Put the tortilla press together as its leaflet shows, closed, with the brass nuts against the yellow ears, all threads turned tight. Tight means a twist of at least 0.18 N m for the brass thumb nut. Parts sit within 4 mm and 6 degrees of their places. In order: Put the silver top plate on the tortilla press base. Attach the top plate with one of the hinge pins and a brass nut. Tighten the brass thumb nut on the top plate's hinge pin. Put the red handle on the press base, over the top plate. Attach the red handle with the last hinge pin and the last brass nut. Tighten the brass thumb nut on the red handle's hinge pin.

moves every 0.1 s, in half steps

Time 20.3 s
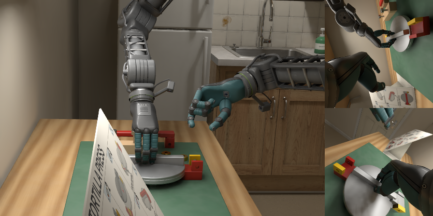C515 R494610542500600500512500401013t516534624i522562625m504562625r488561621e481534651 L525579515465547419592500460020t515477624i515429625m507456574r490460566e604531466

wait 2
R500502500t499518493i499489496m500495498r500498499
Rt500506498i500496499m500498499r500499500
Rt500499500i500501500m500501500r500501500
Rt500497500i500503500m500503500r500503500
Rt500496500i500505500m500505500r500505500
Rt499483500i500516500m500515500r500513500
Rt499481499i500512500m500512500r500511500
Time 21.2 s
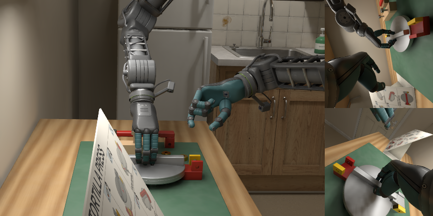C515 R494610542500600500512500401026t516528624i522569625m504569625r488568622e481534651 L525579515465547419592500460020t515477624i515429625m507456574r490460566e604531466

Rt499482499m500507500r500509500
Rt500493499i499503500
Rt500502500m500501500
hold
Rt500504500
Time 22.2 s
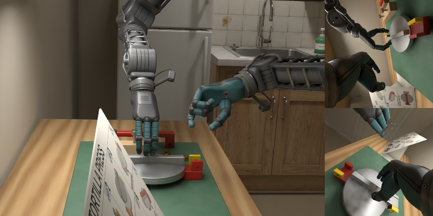C515 R494601542500600500512500401045t515517625i521577625m504577626r488577622e479532653 L525579515465547419592500460020t515477624i515429625m507456574r490460566e604531466

R500460500
R500484500
hold
hold
Rm500500499
Rt500497500i500504501m500495498r500499500
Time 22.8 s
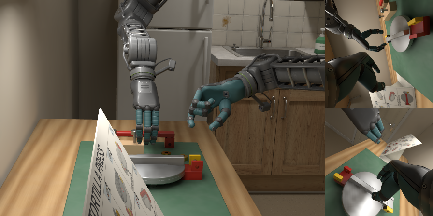C515 R494596542500600500512500401045t515517625i521576625m504577626r488577622e478531654 L525579515465547419592500460020t515477624i515429625m507456574r490460566e604531466

Rt500489501i498514501m500482487r500488496
Rt500478500i496522500m501470469r501468475
Rt500478499i495521498m502474460r502465456
Rt500482497i496515497m502486467r500480455
hold
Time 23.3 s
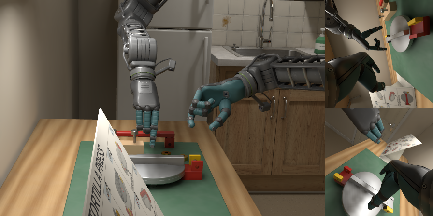C515 R495596542500600500512500401066t515492624i516602625m506544584r489540579e478531654 L525579515465547419592500460020t515477624i515429625m507456574r490460566e604531466

Ri500503499m500498493r501499490
Rm500501495r501500495
hold
Rm500501498
R500502503t500510502i499495502
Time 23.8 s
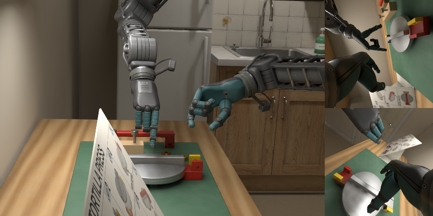C515 R495596542500600500512500401072t515488623i515605624m506544574r490540566e478531654 L525579515465547419592500460020t515477624i515429625m507456574r490460566e604531466

R504506512499500506500t500517502i499489502
R511512524498500517500t500516501i500489501
R520522545498502530500t500511500i500491500
R527528560495502539500t500510499
R531534572496502546500t500513500i500492499
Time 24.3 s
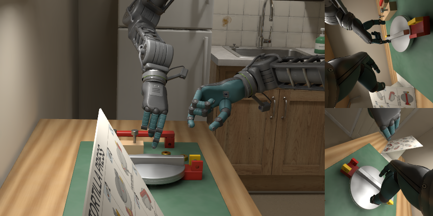C515 R497600551481598498511500401044t515508624i515590626m506544574r490540566e486534663 L525579515465547419592500460020t515477624i515429625m507456574r490460566e604531466

R532536577494504551500t500512500i500491500e576512565
R530538578495504552500t500504500i500490500
R530538578495502552500t500502500i500489500
R529536573494502551500t500501500i500495500
R527532567494502548500t500502500i500495500
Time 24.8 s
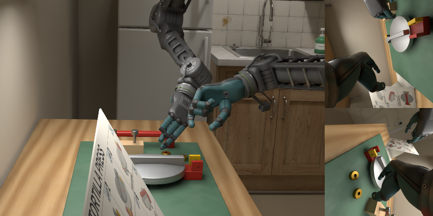C515 R505610572440580495508500400027t515518624i515576626m506544574r490540566e506535678 L525579515465547419592500460020t515477624i515429625m507456574r490460566e604531466

R521524550495502536500t500501500i500496500
R512516531497500525500t501507499i501489498m500500498r500500498
R503506513t500503499i500496499m500500499r500500499
R501502504t500501500i500502500m500500501r500500501
Rt499498501r500500501
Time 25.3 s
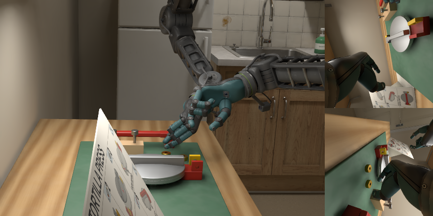C515 R507613580426567494508499400019t515522624i515570625m506543573r490540566e513536681 L525579515465547419592500460020t515477624i515429625m507456574r490460566e604531466

Rt500498501m500500501
Rt500499500
hold
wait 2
R500520497
R500536497498500501500
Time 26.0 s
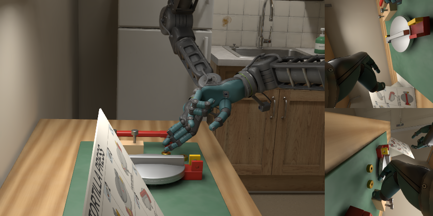C515 R507616579426567494508499400023t515520624i515573625m506543575r490540566e513536680 L525579515465547419592500460020t515477624i515429625m507456574r490460566e604531466

R500536497
R500526500e497508487
R500514500
hold
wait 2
Rt501505500i500495500
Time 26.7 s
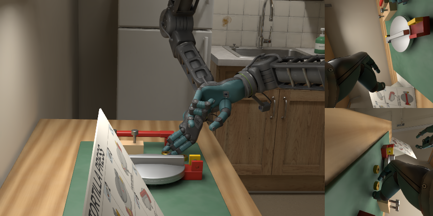C515 R507621579425566494508499400023t514520624i515573625m506543575r490540566e514538678 L525579515465547419592500460020t515477624i515429625m507456574r490460566e604531466

hold
Ri500495500
Rt501504500i500495500
Rt501504500i500495500
Rt501504500i500494500
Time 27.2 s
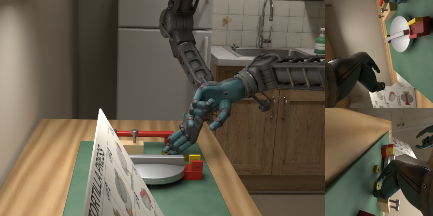C515 R507621579425566494508499400015t514525624i515567626m506543574r490540566e514538678 L525579515465547419592500460020t515477624i515429625m507456574r490460566e604531466

Rt500505500i500494500
Rt501505500i501493500
Rt501503499i501495498
Rt502510497i502489496m500500498r500500498
Rt502516495i503483494m500500497r500500497
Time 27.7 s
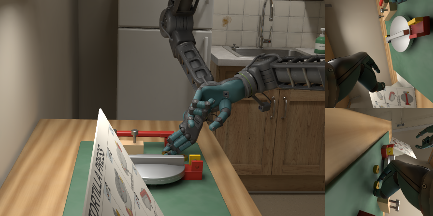C515 R507621579425566494508499400012t514527624i516563625m506543574r490540566e514538678 L525579515465547419592500460020t515477624i515429625m507456574r490460566e604531466

Rt502513497i502488497m500500497r500500497
Rt501510498i501490497m500500497r500500497
Rt501511497i501489496m500500497r500500497
Rt501510498i501490497m500500497r500500497
Rt501507498i501493498m500500497r500500497
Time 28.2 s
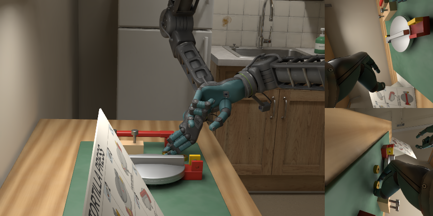C515 R507621579425566494508499400010t514528624i515563625m506544569r490540561e514538678 L525579515465547419592500460020t515477624i515429625m507456574r490460566e604531466

Rm500500497r500501497
R500496500m500500497 L493502508500502500500
R500486500m500500497r500501498 L483504521502506499500
R494472505499502498500 L464510541505514496500
R484456515495506494500 L445514563506522495500
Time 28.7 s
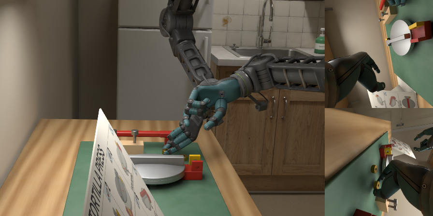C515 R507618579426567494507499400011t515527624i515563625m507544565r490542557e513537679 L522580520461549422590499455020t515477624i515429625m507456574r490460566e602533468

R466446531486514485500 L432518578508526494500
R446442555479522476500 L427520585509528493500e445540533
R430446570474528470500t501509498i501491498m500501499r500501499 L425520586509528493500e437536534
R421452577469532466500t501511498i502490497 L424520587509530493500e436532535
R420460580467534465500t501513497i502488496m500501499 L425520586509530493500e437526536
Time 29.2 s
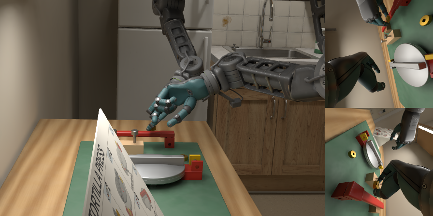C515 R493604594441581493484480403011t515528624i515562625m507545564r490542556e505519695 L502586543447556437575498434020t515477624i515429625m507456574r490460566e587543477

R420466583467534465500t501514497i502486496 L425520586509530493500e433524537
R419474581467534465500t501516496i502485495 L424520585509530493500e427518537
R422482579467532465500t502517495 L424522585509530493500e424514536
R433488567473528468500t502516495i503484494 L426520583509528493500e424508539
R451494551480522478500 L427520582509528493500e424504539
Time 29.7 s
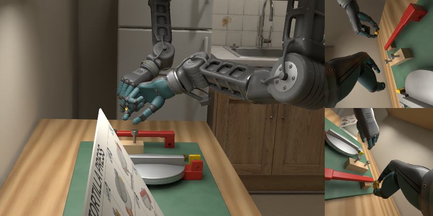C515 R474598615466592482449466421010t515529624i515562625m507545563r490543556e500495704 L481591567436564457555499417020t515477624i515429625m507456574r490460566e568548488

R472498529487514487500t501510497i502489496m500500499r500501500 L440516570508524494500e432498533
R489500511t501506498i501494498 L457512549506518495500
L477508528505510496500
Rm500500501 L489504511
Rr500499500
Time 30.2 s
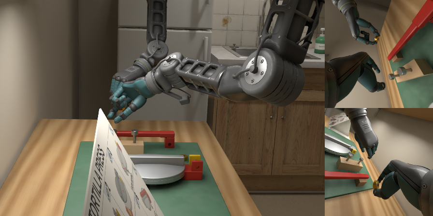C515 R470598619470593478442465426011t515528624i516562625m507545562r490544556e499492705 L471594579434568469544501410020t515477624i515429625m507456574r490460566e557548494

hold
hold
hold
L500518497
L502536496
L502540496
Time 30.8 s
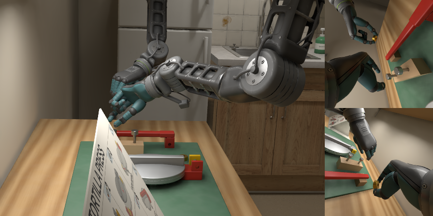C515 R470598618470593478442465426011t515528624i516562625m507545563r490543556e499492705 L471598578434568469544501410020t515477624i515429625m507456574r490460566e558548494

L500532500
L500522500
L500516500
L500510500
hold
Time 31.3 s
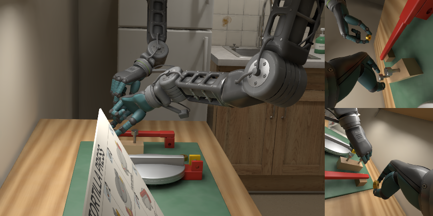C515 R470598618470593478442465426011t515528624i516562625m507545563r490543556e499492705 L471604578434568469544501410020t515477624i515429625m507456574r490460566e559549496

L500500500
hold
Lt500496500i500503500
hold
Lt500496500i500503500
Lt500497500i500503500
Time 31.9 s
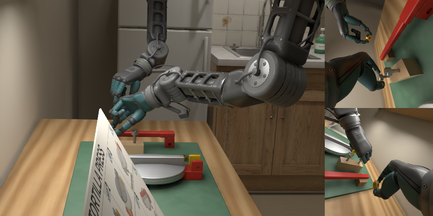C515 R470598618470593478442465426011t515528624i516562625m507545563r490543556e499492705 L471604578434568469544501410014t515473624i516432625m507456574r490460566e559549496

Lt500497500i500503500
Lt500497500i500503500
Lt500497500i500503500
Lt500497500i500503500
Lt500497500i500503500
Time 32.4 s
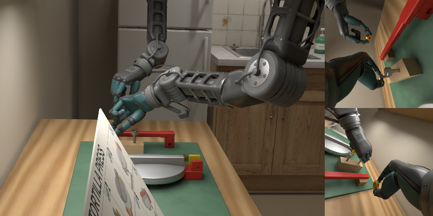C515 R470598618470593478442465426011t515528624i516562625m507545563r490543556e499492705 L471604578434568469544501410008t515469624i516436625m507456574r490460566e559549496

Lt500502500i500503500
Lt500497499i500503499r500500499
Lt501489497i501510497m500500497r500500497
Lt502480493i503516494
Lt502479493i503518494m500500497r500500497
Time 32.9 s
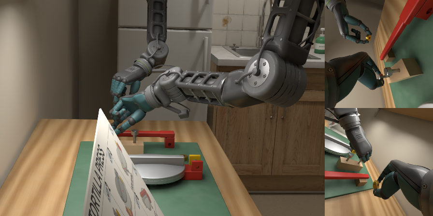C515 R470598618470593479442465426011t515528624i516562625m507545563r490543556e499492705 L471604578434568469544501410005t516467623i516438625m507456572r490460564e559549496

Li503518493m500500497r500500497
Lm500500497
Lm500500497r500500497
Lm500500497
Lm500500497r500499497
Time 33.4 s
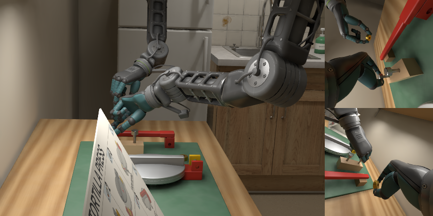C515 R470598618470593478442465426011t515528624i516562625m507545563r490543556e499492705 L471604578434568469544501410005t515467624i516438625m507456567r490460560e559549496

hold
Lm500500497r500499498
hold
Lm500499497r500499498
hold
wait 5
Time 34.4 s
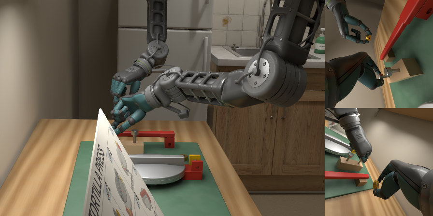C515 R470598618470593479442465426011t515528624i516562625m507545563r490543556e499492705 L471604578434568469544501410006t515467624i516438625m507455563r490458556e559549496

L500494500
L500488500
L500478500
L500466500
L500454500499500498500
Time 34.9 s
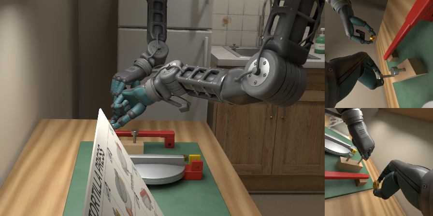C515 R470598618470593478442464426011t515528624i516562625m507545563r490543556e499492705 L471598578434568469543501410006t515467624i516438625m507455563r490458556e558548495

L499448498500498497500
L498454491503492490500
L498464481506482482500e486494495
L495480468511470471500
R499500498 L494496459516462465500
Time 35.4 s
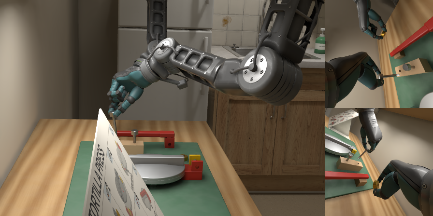C515 R470598618470593478442464426011t515528624i516562625m507545563r490543556e499492705 L471590573452580464557498418006t515467624i516438625m507455563r490458556e556547493

L494504454516458462500
L495506451516456462500
L493508452518456461500
L493510449518456461500
L492510448519456462500
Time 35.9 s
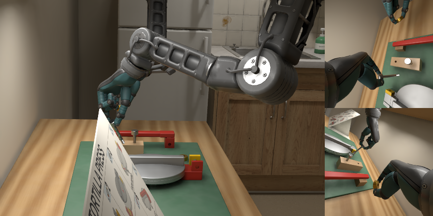C515 R470598618470593479442464426011t515528624i516562625m507545563r490543556e499492705 L471592560498595468582484445006t515467624i516438625m507455563r490458556e555548497

R500500497500500497500 L495510448519456465500
R499498488505498491500 L495510448517458464500
R496496475509496483500 L494510447519458465500
R493492455509500475500 L493510445519458465500
R496492437502506470500 L497514444519458465500
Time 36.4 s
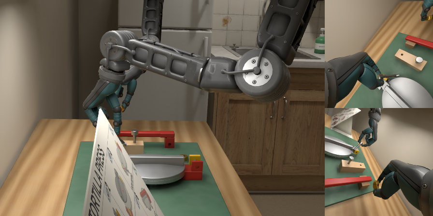C515 R470597611484597483438477425011t515528624i516562625m507545563r490543556e498493704 L471596547538592492589461475006t515467624i516438625m507455563r490458556e553548499

R496492427498512468500t501508498 L497514444520460467500e482490484
R495496425497516470500t501508499i500494499 L497512444520460467500e477484467
R497502424493520472500 L496512442520460467500e478480462
R498506426490524475500t501507499 L497514444523460467500e482482471
R497508428487528477500i501492498 L499514443523460467500
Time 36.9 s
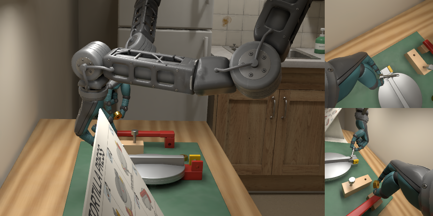C515 R469597591505597477422490438011t515529624i515563626m507545563r490543556e493505697 L471599533561574528578437497006t515467624i516438625m507455563r490458556e548544492

R497508428482530481500 L500516442521460468500
R499512430478534482500e506562462 L503516445521462468500e484486479
R499514430475536484500t500507498i501491497e516566462 L503516445523464467500e480482475
R497516428470538488500t500506499i501492498e532572460 L500516442521464468500e479484483
R500522432466538489500 L502520448521466471500
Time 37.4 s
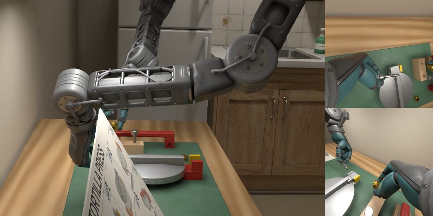C515 R469600571509588453405492468011t515528624i515563625m507545563r490543556e496523686 L472602519563546562555417505006t515467624i516438625m507455563r490458556e544541488

R502524435464538490500t500509498i501491498 L504526459517474476500
R500524439464536490500t500508498i501492498 L501532469513482485500
R502520453475526491500t501510497i502490497 L502540483508490491500
R501514469487514493500t501508498i501492498m500500499r500501500 L504544492
R498504484495506496500t501507498i501493498 L499536498
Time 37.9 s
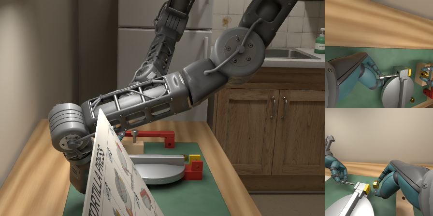C515 R469605557502574433400496492010t515528624i515563626m507545563r490543556e510539675 L472611514560533573545411503006t515467624i516438625m507455563r490458556e537537490

L499526498
Rm500500501
Rr500499501 L500504500
R500500500 Lt503481493r500499500
hold
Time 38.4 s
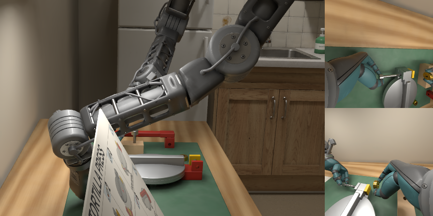C515 R469605557502574433400496493011t515528624i515563626m507545563r490543557e510539675 L472614514560533573545411504006t516467624i516438625m507455563r490457556e535536491

hold
L502502503500496500500
L505502506499492498500
L506502505
L502500503500498500500
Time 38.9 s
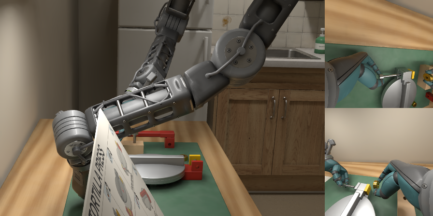C515 R469605557502574433400496493011t515528624i515563626m507545563r490542557e510539675 L473614515557533575544411506006t516467624i516438625m507455563r490457556e538538491

hold
hold
hold
R500506497498500497500 L498498501
R501512494498500494500 L498498504503500500500
R501520492498502491500e490504487 L498498507
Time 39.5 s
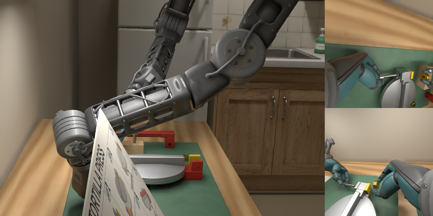C515 R469607556504573432400499493011t515528624i515563626m507545563r490542557e510539674 L473614515557533575545411505006t516467624i516438625m507455563r490457556e538538491

R501526489499502488500e489506483 L499500508
R500532487497502487500 L499500508
R500530487497502487500 L501500507
R501524492497502490500
R501516494498500491500
